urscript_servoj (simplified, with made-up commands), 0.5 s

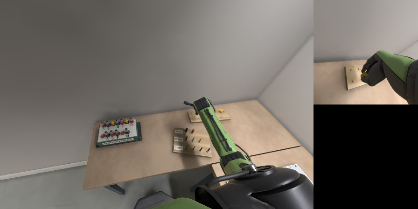R joints 12 30 89 -76 52, 523 -435 102, 2 -3 -100, 63 -78 3, 7, tips 15 36 123, 24 58 125, 6 59 125, -10 40 59. Torso joints 823. Base. Head -17 49. Camera 124 -24 755, 63 -19 -75, -30 -96 0
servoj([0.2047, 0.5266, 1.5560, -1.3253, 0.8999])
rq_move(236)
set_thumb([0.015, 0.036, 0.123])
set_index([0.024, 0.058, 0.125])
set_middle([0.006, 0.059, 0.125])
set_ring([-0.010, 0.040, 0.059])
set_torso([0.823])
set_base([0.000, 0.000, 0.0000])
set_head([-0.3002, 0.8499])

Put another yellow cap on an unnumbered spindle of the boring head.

servoj([0.3123, 0.4633, 1.5768, -1.3922, 0.7467])
rq_move(255)
set_thumb([0.018, 0.061, 0.113])
set_index([0.021, 0.045, 0.120])
set_middle([0.006, 0.047, 0.119])
set_ring([-0.010, 0.041, 0.057])
set_head([-0.2972, 0.8503])
